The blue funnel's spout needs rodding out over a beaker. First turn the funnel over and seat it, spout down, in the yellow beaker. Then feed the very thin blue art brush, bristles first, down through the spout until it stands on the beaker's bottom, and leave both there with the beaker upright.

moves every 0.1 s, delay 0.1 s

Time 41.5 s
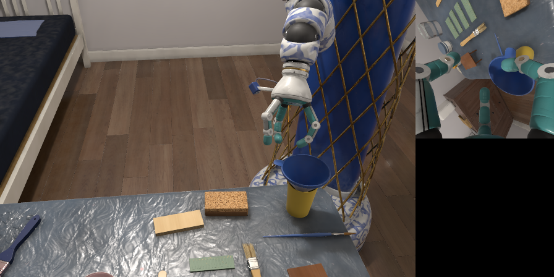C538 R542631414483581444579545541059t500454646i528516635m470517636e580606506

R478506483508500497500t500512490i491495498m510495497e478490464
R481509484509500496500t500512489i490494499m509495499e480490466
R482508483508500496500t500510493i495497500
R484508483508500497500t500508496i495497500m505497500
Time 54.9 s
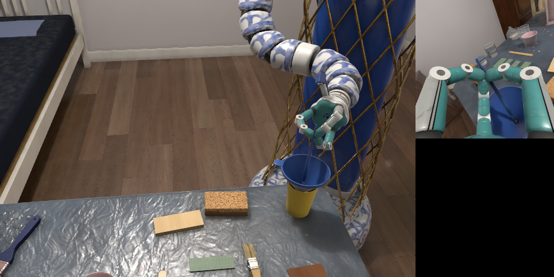C538 R560626411447503415454583532002t500492632i509505632m492502633e556625522

R500521501
R501519501
R501515501
R501512500
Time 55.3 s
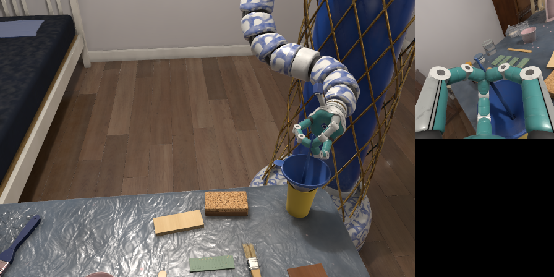C538 R559633411447503416454583532002t500492632i509505632m492502633e557627523

R501508500
R501506500
hold
hold
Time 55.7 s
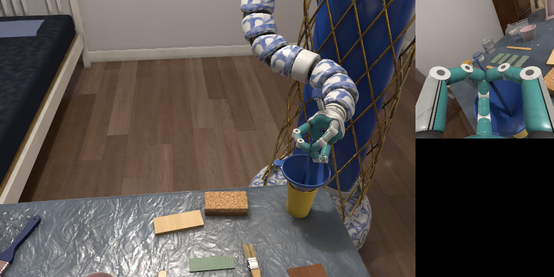C538 R559635411447504416454583532002t500492632i509505632m492502633e557628523

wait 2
Rt500502498i496497497m504500497
R501499500t500496500i502501499m498503499
Rt500491500i506503500m493506500
Rt500491501i507504501m492507501
Rm493505501
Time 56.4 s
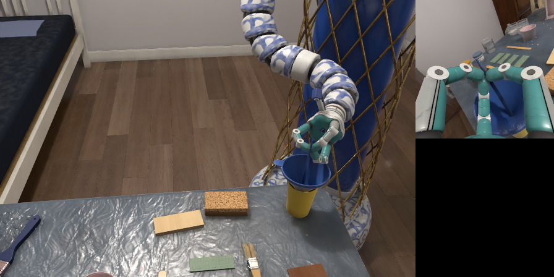C538 R559635411447504415454583532010t500486632i511507632m489506632e557628523

Rt500498500m497502500
Ri501500500
hold
R501499500
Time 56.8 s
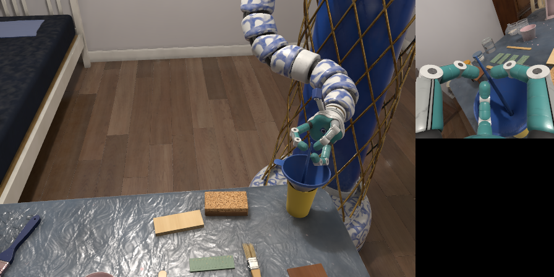C538 R559635411447504415454583532020t500482632i516509633m485509632e557628523

R502497501
R504494504
R506491508
R508487512
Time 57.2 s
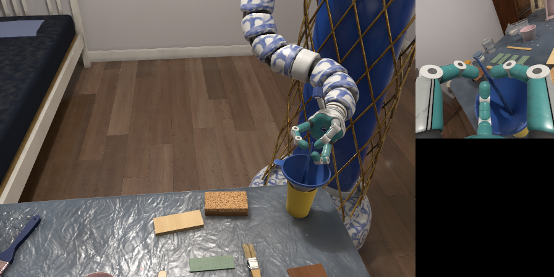C538 R560633412447504415454583533020t500482632i516509633m485509632e557627524

R511482516
R515476522
R519471528
R521467532
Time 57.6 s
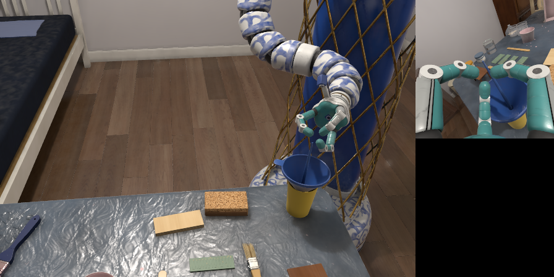C538 R564627419447504415454583533020t500482632i516509633m485509632e557625527

R522466533e506492511
R519471528e508495509
R514478522e511499510
R509486513e509501507
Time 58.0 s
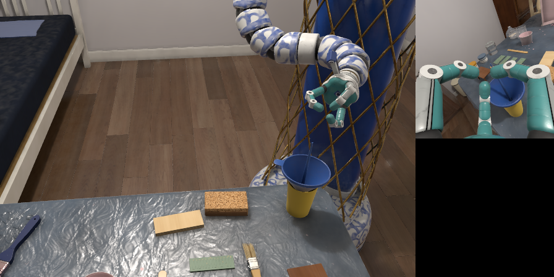C538 R570617428447504415455583533020t500482632i516509633m485509632e558623531

hold
hold
hold
hold
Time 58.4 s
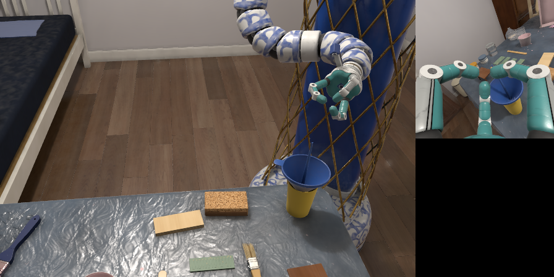C538 R571615430447504415454583533020t500482632i516509633m485509632e560624532

hold
hold
hold
hold
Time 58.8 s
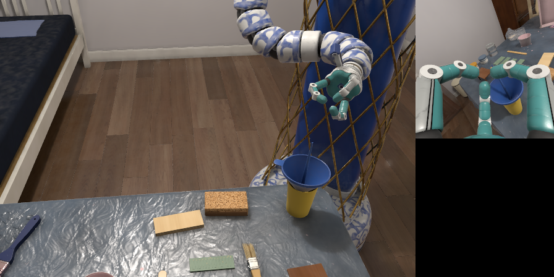C538 R571615430447504416454583532020t500482632i516509633m485509632e560624532

hold
hold
hold
hold
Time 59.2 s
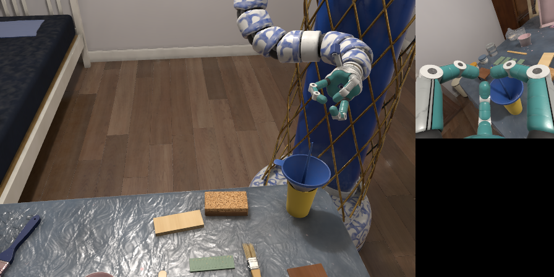C538 R571615430447504416454583532020t500482632i516509633m485509632e560624532

done
